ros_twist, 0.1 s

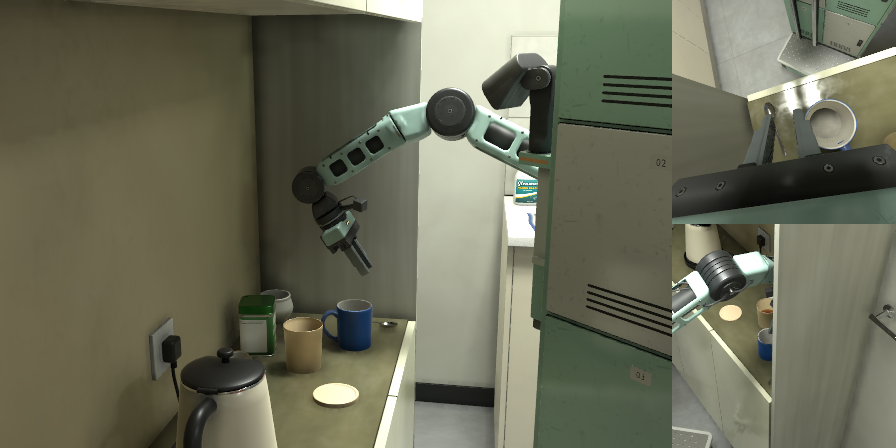R 620 216 169, -33 -43 -84, -66 74 -12, 24. Camera -682 1170 672, 80 -54 -24, -56 -83 -1

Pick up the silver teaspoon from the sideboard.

twist: {linear: {x: 0.102, y: -0.008, z: -0.158}, angular: {x: -0.15, y: 0.24, z: 0.30}}
gripper: {position: 0.024}
